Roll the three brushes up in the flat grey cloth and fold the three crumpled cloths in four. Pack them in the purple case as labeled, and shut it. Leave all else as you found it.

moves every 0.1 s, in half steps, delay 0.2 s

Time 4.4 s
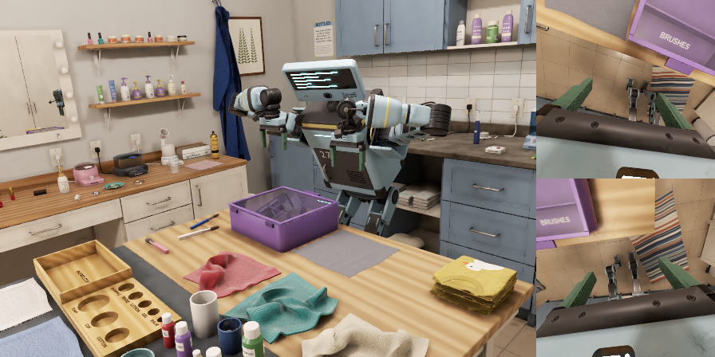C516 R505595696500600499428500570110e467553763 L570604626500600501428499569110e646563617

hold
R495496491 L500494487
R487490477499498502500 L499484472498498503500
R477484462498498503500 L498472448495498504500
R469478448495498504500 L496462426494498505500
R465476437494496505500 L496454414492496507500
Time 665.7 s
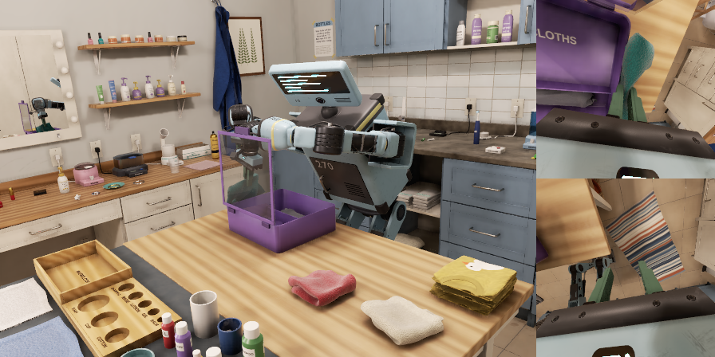C516 R468613724500600500436500577045e473584797 L476619643486597518440477577009e550570593

L513514477506500505500
L513516480506500505500
L513518480506500505500e524510473
L512520481506500505500
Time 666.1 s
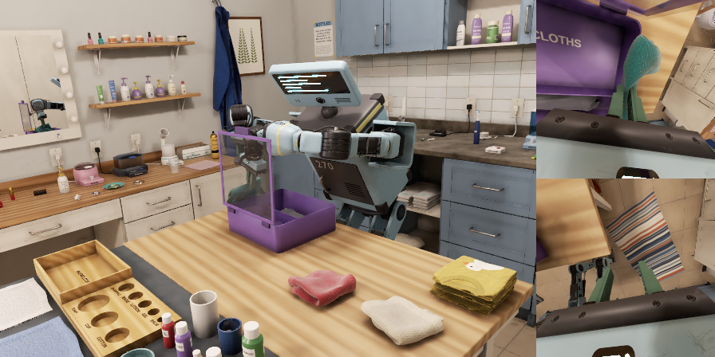C516 R468612724500600500436500577045e473584797 L479622638483596522441472576009e554573587

L511520483505500504500
L511524483505500504500
L509526485505500504500
L509526485505500504500
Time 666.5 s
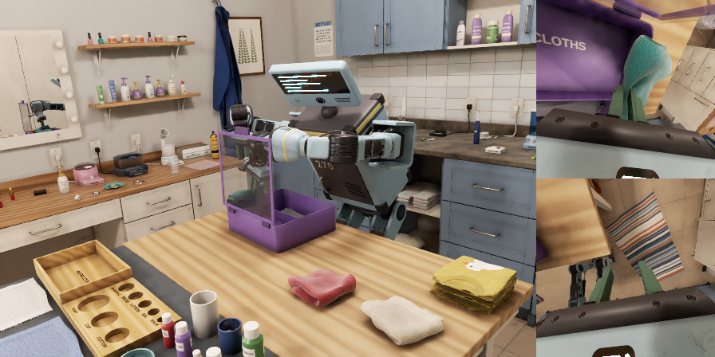C516 R468612724500600500436500577045e474584797 L481626634480594526442467575009e559576581

L510526487505500504500
L510526487
L509526489503500502500
L507522491503500502500
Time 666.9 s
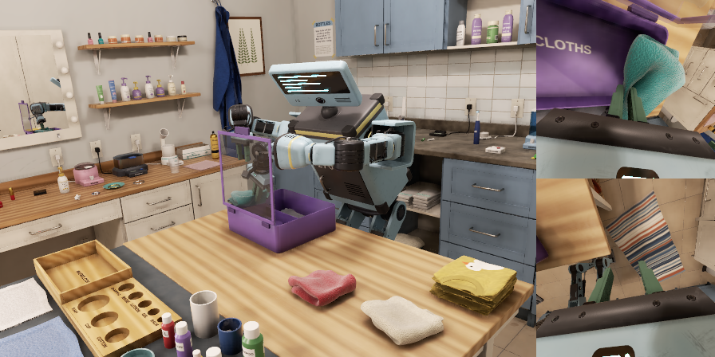C516 R468612724500600500436500577045e473584797 L483632631478593529443463574009e563581577

L505518494
L504510495502500501500
hold
hold
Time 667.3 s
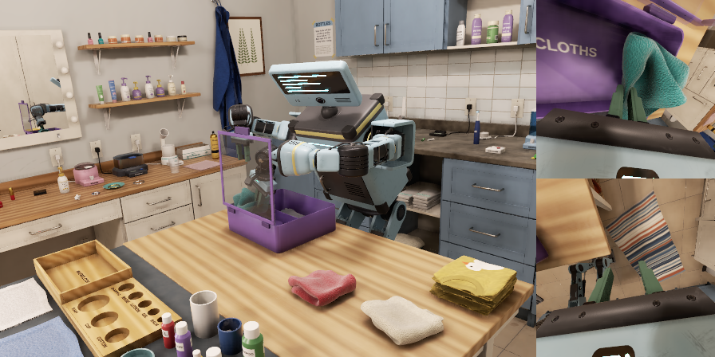C516 R468612724500600500436500577045e473584797 L485636629476592531444461573009e566584575

hold
hold
hold
L500500500502500501500
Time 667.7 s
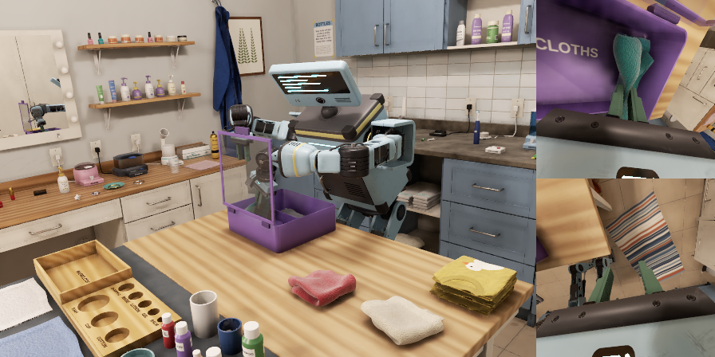C516 R468612724500600500436500577045e473584797 L485637629476592531444461573009e566584575

hold
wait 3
L502502497
L507504491
L512506484502500501500
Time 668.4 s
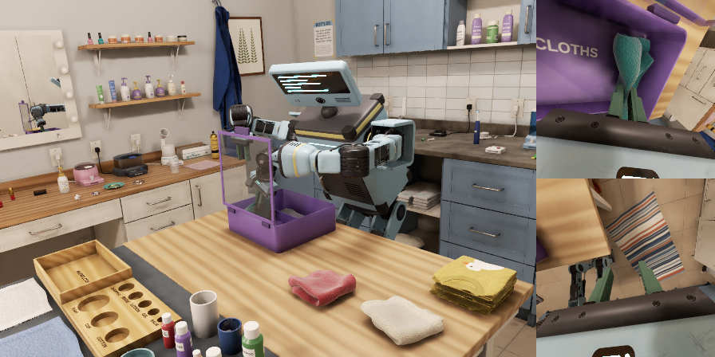C516 R468612724500600500436500577045e473584797 L485637629476592531444461573009e567585574

L516508479
L517510481503500502500e524502486
L517510481
L516512479
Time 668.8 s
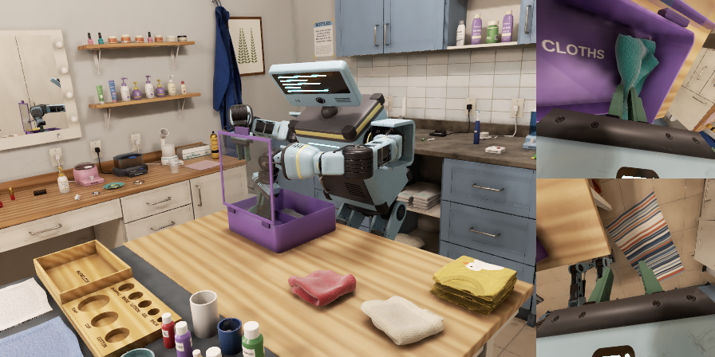C516 R468612724500600500436500577045e473584797 L488638626476592532444460573009e570586572

L516514479502500501500
L515514481503500502500
L515514481503500502500
L513516483503500502500
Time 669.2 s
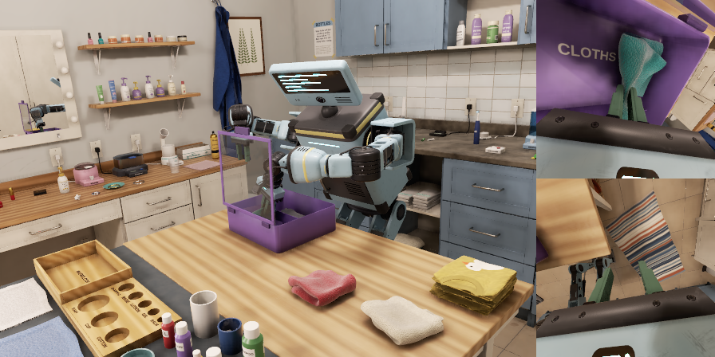C516 R468613724500600500436500577045e474583797 L491641621475591533444459572009e575587569

L513518483
L513520483503500502500
L513518483
L512520484503500502500
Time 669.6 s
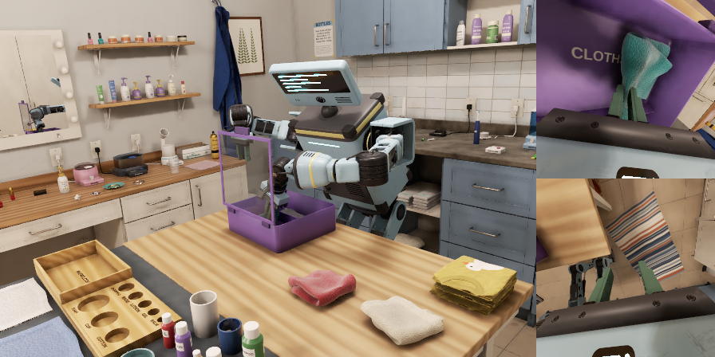C516 R468612724500600500436500577045e474583797 L495645617473590534445457571009e581591566

L511520486503500502500
L509516489503500502500
L506510492
L504506495
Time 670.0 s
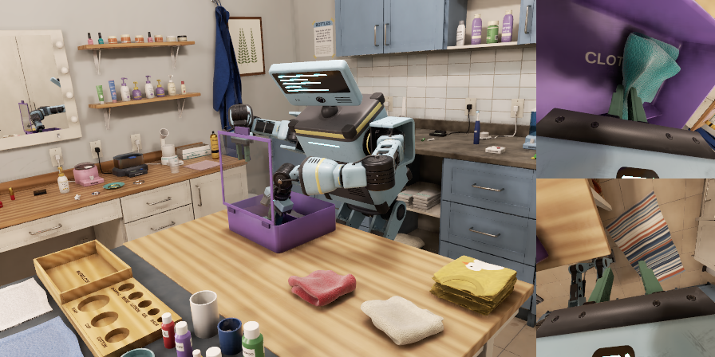C516 R468612724500600500436500577045e474583797 L497649614472589536446454570009e584593565

hold
hold
hold
hold
